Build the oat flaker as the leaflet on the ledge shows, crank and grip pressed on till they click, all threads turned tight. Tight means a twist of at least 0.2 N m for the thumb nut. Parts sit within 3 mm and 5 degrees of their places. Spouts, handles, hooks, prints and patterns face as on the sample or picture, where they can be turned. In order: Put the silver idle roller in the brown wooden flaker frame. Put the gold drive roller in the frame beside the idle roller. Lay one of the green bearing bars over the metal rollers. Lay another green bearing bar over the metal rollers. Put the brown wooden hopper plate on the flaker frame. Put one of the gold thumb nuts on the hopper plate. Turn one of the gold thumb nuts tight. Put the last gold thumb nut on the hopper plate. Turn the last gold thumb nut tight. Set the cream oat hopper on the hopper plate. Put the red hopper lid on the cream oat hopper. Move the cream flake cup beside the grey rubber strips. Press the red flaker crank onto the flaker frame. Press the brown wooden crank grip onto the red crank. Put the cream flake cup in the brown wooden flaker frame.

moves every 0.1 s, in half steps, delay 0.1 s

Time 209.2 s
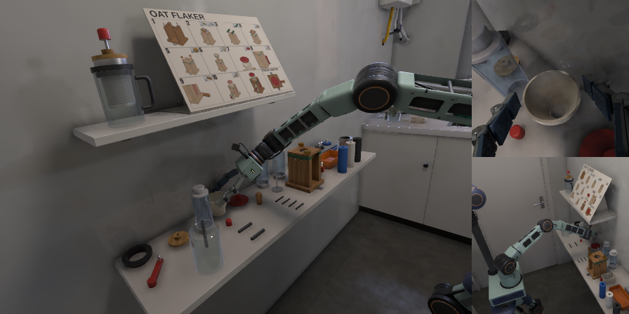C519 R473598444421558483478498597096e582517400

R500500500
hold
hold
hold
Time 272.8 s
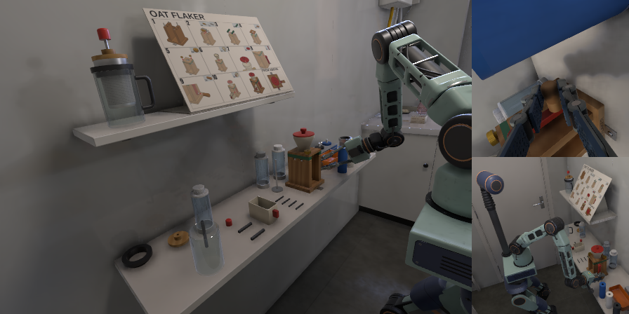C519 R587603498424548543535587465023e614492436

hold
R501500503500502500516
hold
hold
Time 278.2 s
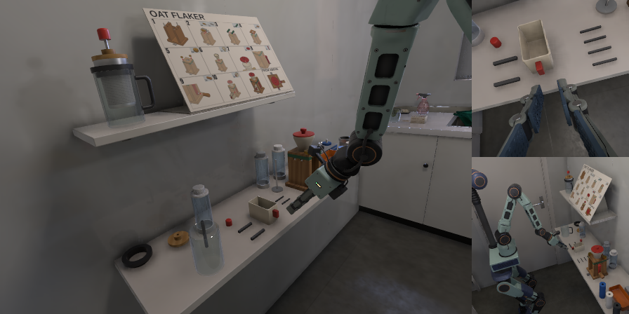C519 R535597409456576548574499568025e570463342

hold
hold
hold
hold
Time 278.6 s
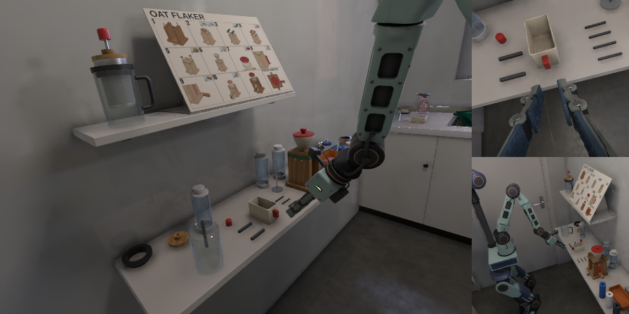C519 R535597407456576548574499568025e569463339

hold
hold
R489496513
R478492524497502501500
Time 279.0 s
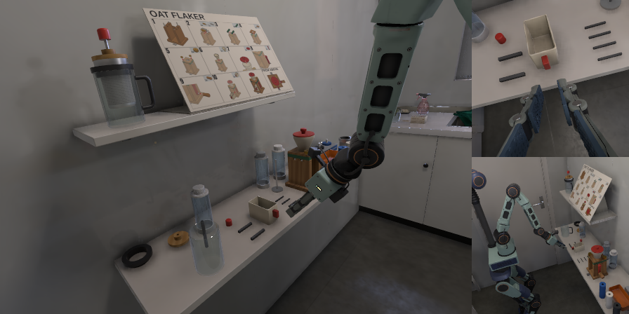C519 R534597407456576548574499568025e569463340

R476498527
R480506522500498500500
R487506510
hold
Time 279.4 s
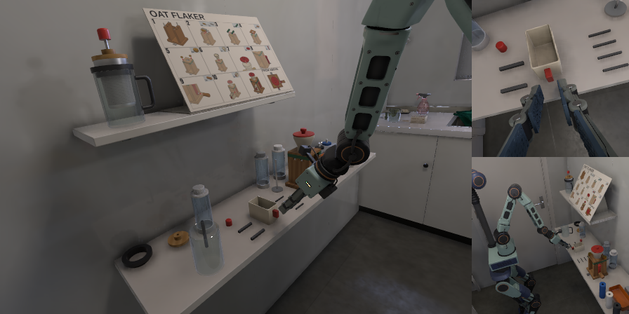C519 R530597412456576547573500568025e568464342

R500498500502500501500
hold
hold
R494514509
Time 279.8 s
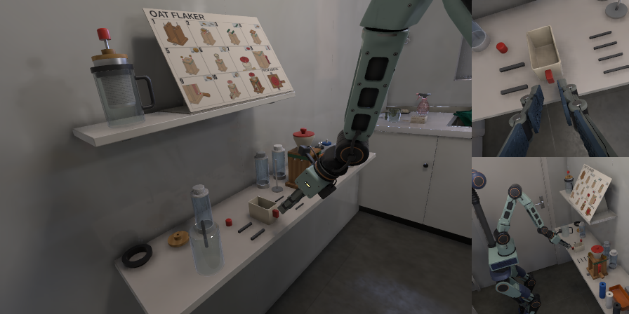C519 R529597412456576548573500568025e567465342

R487526516
R482532519
R483530517
R484526518
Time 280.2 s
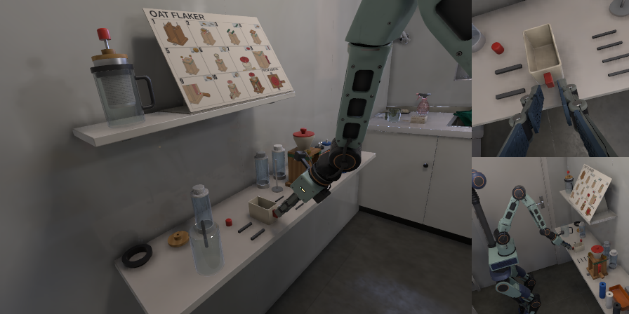C519 R527602415456576548573500568025e562469346

R488522515
R489518511
R492514510
R496508505
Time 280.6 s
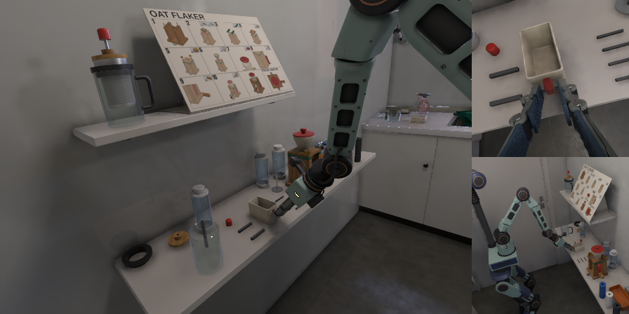C519 R524607419456576548573500568025e558474349

hold
hold
R500500500501500498475
hold
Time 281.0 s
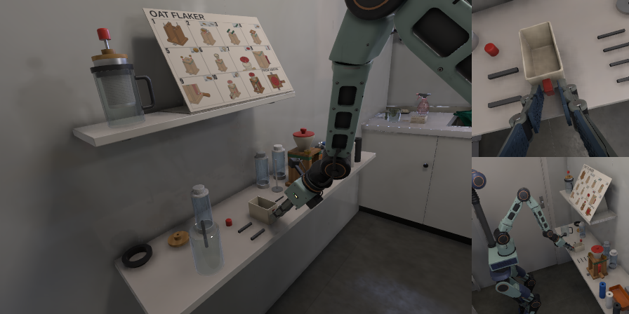C519 R524608419456576548573500568025e557475350

hold
hold
hold
hold
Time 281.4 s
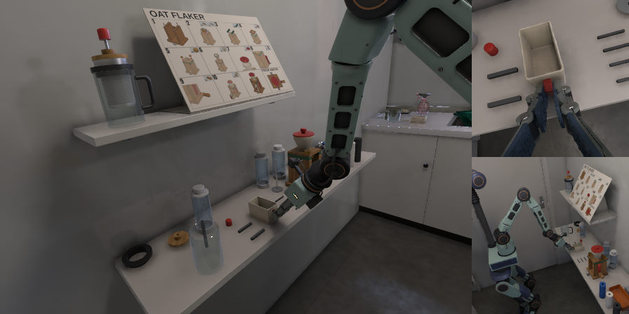C519 R524608419456576548573499568011e556475350

hold
hold
R501484498
R505466493
R517454485
